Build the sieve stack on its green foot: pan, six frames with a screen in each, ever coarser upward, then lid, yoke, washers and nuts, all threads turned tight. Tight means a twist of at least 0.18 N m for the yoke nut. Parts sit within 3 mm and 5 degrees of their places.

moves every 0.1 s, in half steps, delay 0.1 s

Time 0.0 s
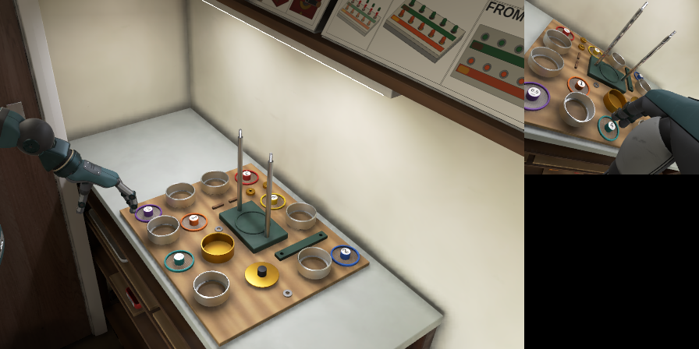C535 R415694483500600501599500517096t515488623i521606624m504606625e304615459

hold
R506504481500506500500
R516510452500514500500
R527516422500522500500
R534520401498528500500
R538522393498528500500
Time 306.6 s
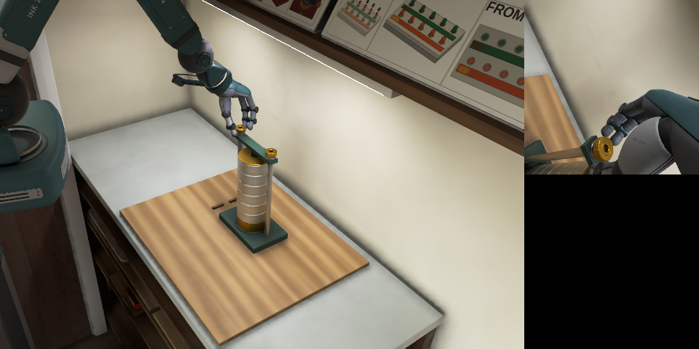C535 R490661524522596481557503582033t515522624i524571625m506570625e422537479

hold
R500500500500500500500
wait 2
Rt500506500i500496500m500495500
hold
Ri500496500m500495500
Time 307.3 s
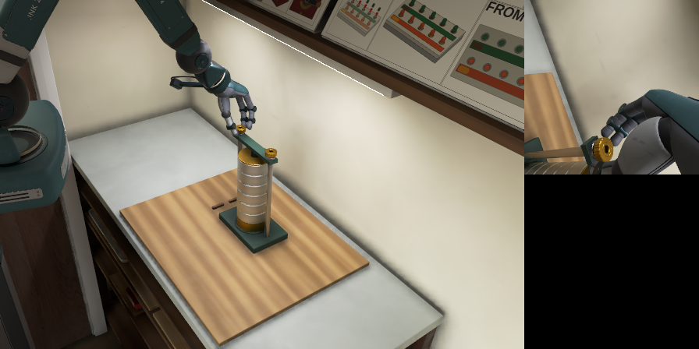C535 R490661525522596481556503583026t515526625i524568625m506567625e422537480

Rt500505500i500496500m500495500
Rt500500499i500496500m500495500
Rt500499500i500501500m500495500
Rt500507498i499498499m500497498
Rt502520495i499492498m500493497
Rt502525492i499489497m499491495
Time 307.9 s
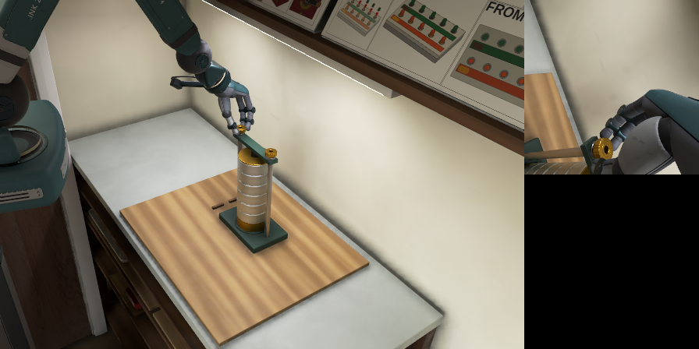C535 R490661525522596481556503583020t515529624i524565625m506562625e422537480

Rt502522493
R500500502502504502500t502522493m499490496
R504498500510522513500i498489497m500490496
R506498497519542524500t502525491m500489495
R506500497525550525500t503527490i498487496m500488495
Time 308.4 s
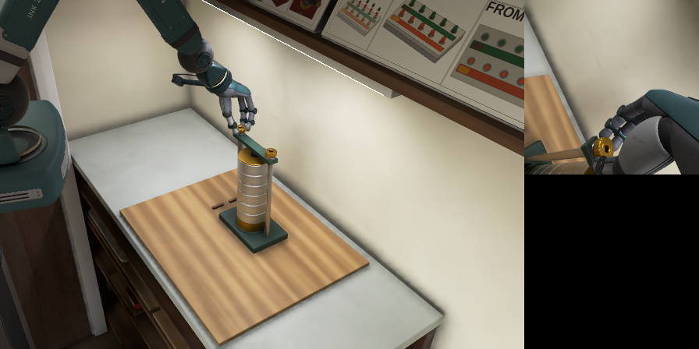C535 R490661524511598485568503573018t514530624i524564625m506562625e423538479

R505500495527552523500t505529488m500487494
R503500494529552521500t506530488i497487496m500486494
R503500494530552517500
R501500494532552514500t507530488i497487495
R501500494532548512500
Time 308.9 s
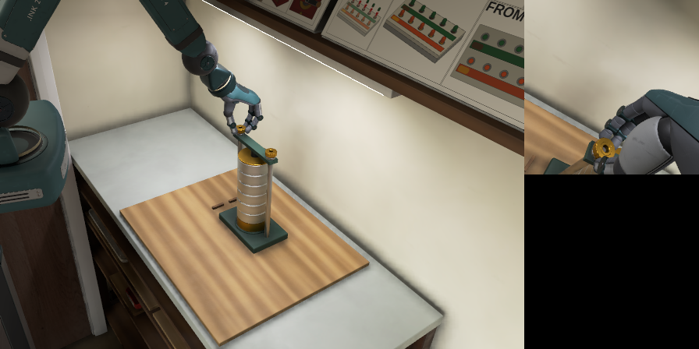C535 R490661524492599513594503534017t512530624i524564625m507562625e424538478

R500502496519530508500
R500502498t510530487
hold
hold
R498500504496492497500t508523492i498489497m499490496
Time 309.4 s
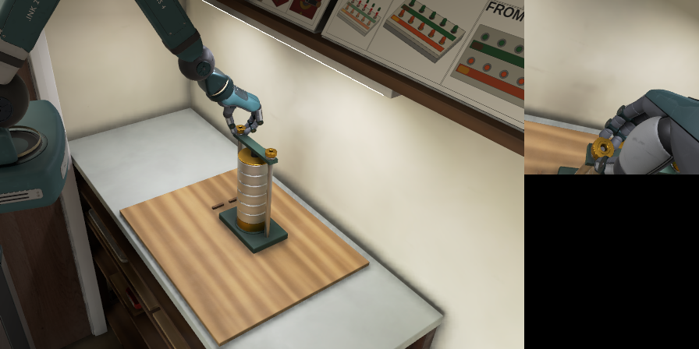C535 R490661524491597522598504521016t512531624i524564625m507561624e424537477

R499500506489484495500t502508498i499496499m500497499
R499500508479468492500t499499500i500501500m500501500
R499500510471454489500t499497500i500503500m500503500
R497500510464440482500t499496500i500505500m500505500
R495500511463432476500t501493500i500508500m500509500
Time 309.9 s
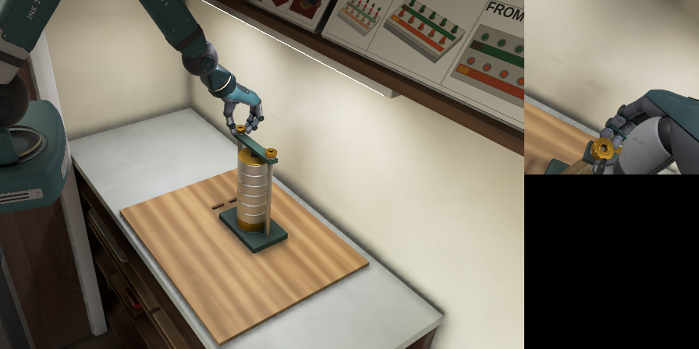C535 R491661524497600499586503551024t512527624i524567625m507564625e424538478

R493500507464430470500t503493500i500504500
R493500505468434468500t503497500i500501500m500504500
R494500503481460478500
R498500500493486493500
hold
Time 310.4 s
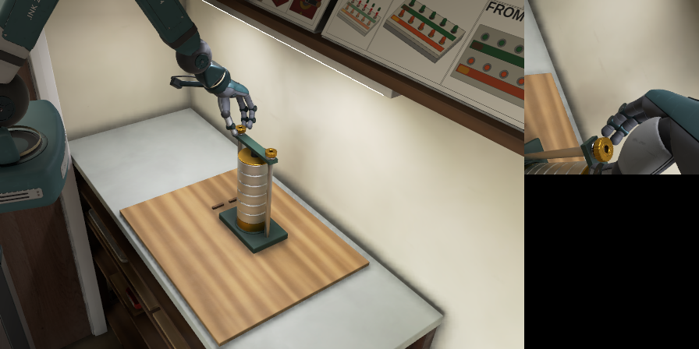C535 R490661524522596481556503583034t514522624i524571625m507571625e422537479

R500500500500500500500
hold
Rt501505500i500496500m500496500
hold
R500500502i500495500m500496500
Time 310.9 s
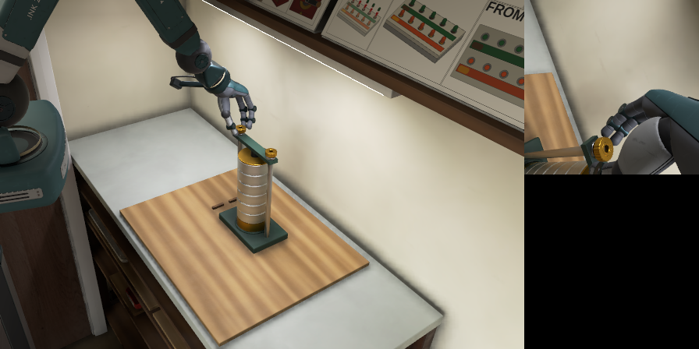C535 R490661524522596481556503583027t515526624i524568625m507568625e422537479

Rt500504500i500495500m500496500
Ri500495500m500496500
Rt500498500i499500500m500496500
Rt500498500i500501500m500496501
Rt500501500i500498500m500501500
Rt501513497i499492498m500496498
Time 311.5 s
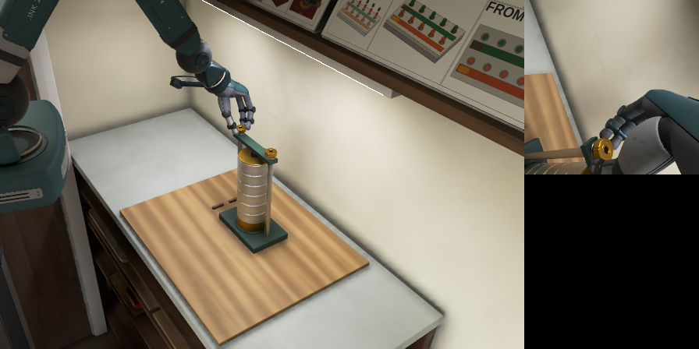C535 R490661525522596481556503583023t515526624i524566626m507563626e422537480

Rt502522494i498488497m499492496
R500500498502504502500t502519495
R504500498510522513500t502520493i499488496m499491496
R506498497519540522500t503520493
R505498495525550525500t504522492i498488496m500491496
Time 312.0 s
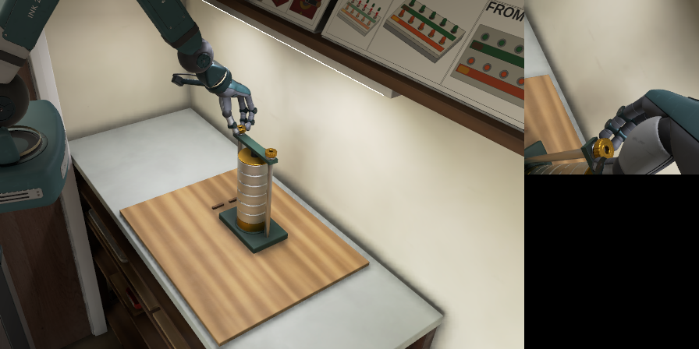C535 R490661525511598485568503573018t513529624i525563625m506562624e423538479

R505500493527554523500t505525491i497487496m500490496
R503500494529552521500t507527490i497485495m500489496
R503500494528552517500t508528489m500489495
R501500494532552514500t510527489i497485494
R499500494532550512500t511527489m499488495
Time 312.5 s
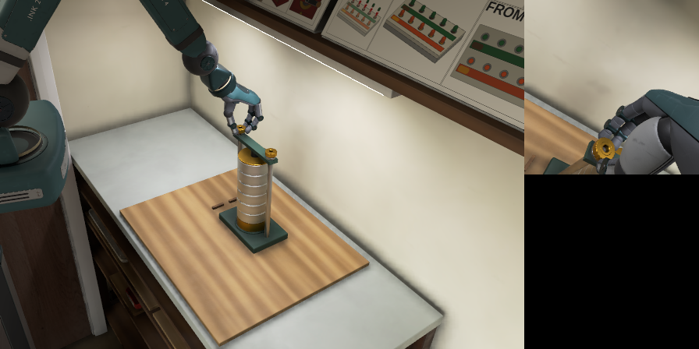C535 R490661524492599512594503534016t509531623i525563625m507562624e424538478

R500500496521530508500
Rt513526490
R500500500502502500500
hold
R500500500500500500500t511520493i498488496m500491496
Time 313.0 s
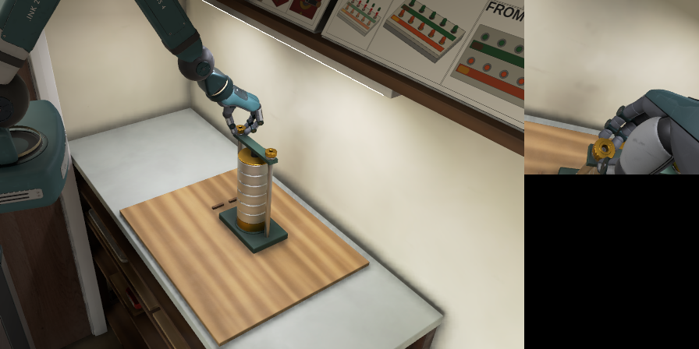C535 R490661524492597522598503521015t509532623i524563625m505562624e424537477

R500500502496494498500t504507499i499496499m500497499
R500500502490484497500t500499500i500501500m500501500
R500500504479468492500t500497500i500503500m500503500
R499500506471454489500t500496500i500505500m500505500
R499498508466442482500t503493501i499507500m500508501
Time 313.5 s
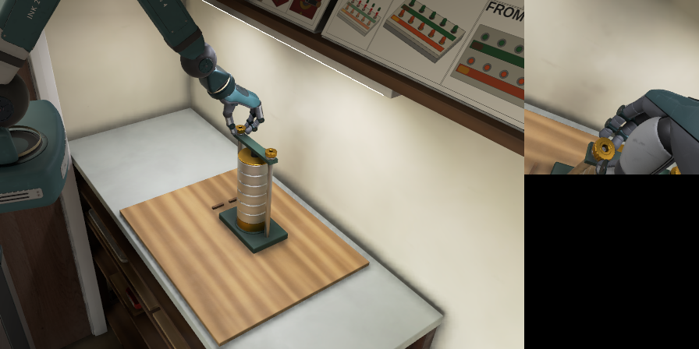C535 R490661524494600506591503541022t509528623i524566625m505565624e424538478

R497498506463434476500t505494501i499505500m501506501
R495500505464432470500i500502500
R493500505468436468500t503499500
R495500505481460478500
R498500502493484491500t501500500
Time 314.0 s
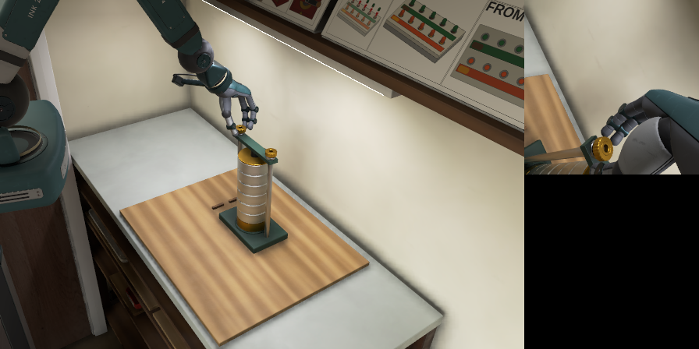C535 R490661524522596481557503582032t514523624i524571625m506571625e422537479

R500500500
hold
Rt501504500i500495500m500496500
R498500502
Ri500495500m500496500
R500500500t500503500i500494500m500496500
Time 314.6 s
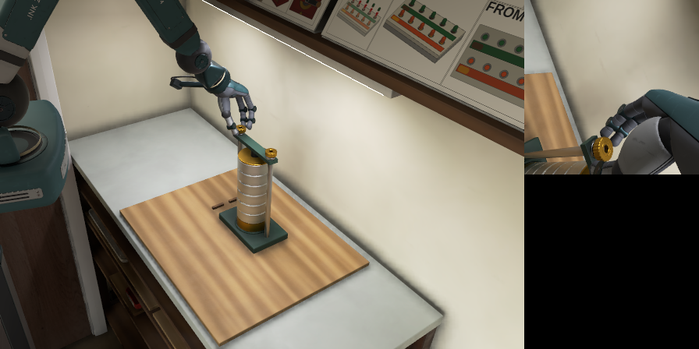C535 R490661525523596481556503583026t515526624i524567625m506567625e422537480

Rt500503500i500495500m500496500
Rt500498500i499499499m500496500
Ri499500499m500495500
Rt500505499i499495499m500499499
Rt501517496i499489498m500494497
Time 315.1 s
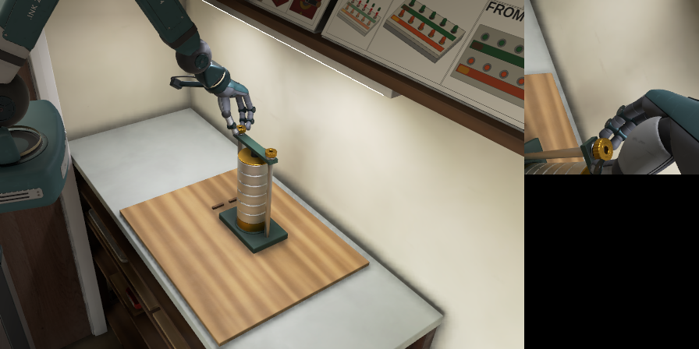C535 R490661525523596481556503583023t515525624i524565625m506562626e422537480

Rt502525493i498486496m499490495
R500500498502504502500t502521494m499491496
R502500498510522513500i498486496
R506498497519542524500
R505498495523550525500t504520494
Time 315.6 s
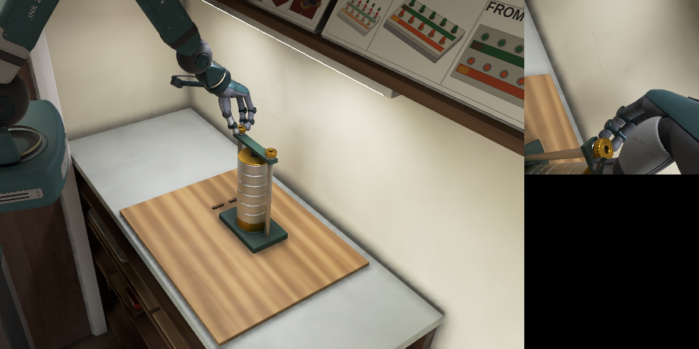C535 R490661525515598484564503576018t513529624i525563626m506561624e423538479

R505500493527552523500t505521493m500492497
R503500492529552521500t506523492i497487495m500491496
R503500490530552519500t508525491i496486495m500489496
R503500490532552514500t509528490i496485494m500487495
R501500490531548510500t511528489i496483493m500486494
